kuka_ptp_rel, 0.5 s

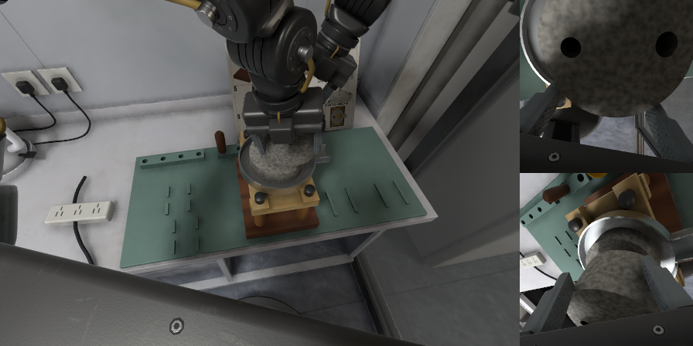R joints 109 6 -97 75 -69 38 162, 541 28 1056, -20 39 -90, 6 -91 -40, 73. L joints 124 10 -99 125 -64 12 33, 416 24 1052, 18 -16 -97, 8 -98 18, 89. Torso joints 697. Base. Head 12 55. Camera 123 16 1382, 56 12 -82, 21 -98 0

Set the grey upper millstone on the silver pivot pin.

R: PTP_REL {A1 0.02, A2 -0.11, A3 -0.01, A4 -0.07, A5 -0.01, A6 0.00, A7 0.03}
R: GRIP(70.3)
L: PTP_REL {A1 0.00, A2 0.12, A3 0.00, A4 0.11, A5 0.01, A6 -0.03, A7 0.00}
L: GRIP(85.9)
SET_base({forward 0.0, left 0.0, turn_left 2.57})
